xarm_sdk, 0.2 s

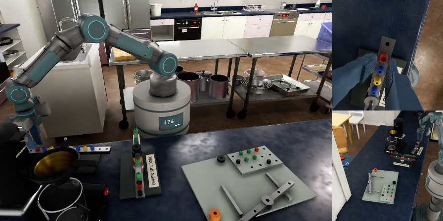R 217 -650 107, 0 0 -100, -94 34 0, 23. Base. Camera 1120 -377 720, -81 29 -52, 34 94 -1
arm.set_servo_cartesian([217.0, -650.5, 107.0, 180.0, -0.1, -110.0])
arm.set_gripper_position(215)
base.move(0.0, 0.0, 0.0)

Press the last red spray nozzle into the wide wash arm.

arm.set_servo_cartesian([229.9, -610.1, 135.6, 179.9, -0.1, -109.0])
base.move(0.2, 0.2, 0.0)
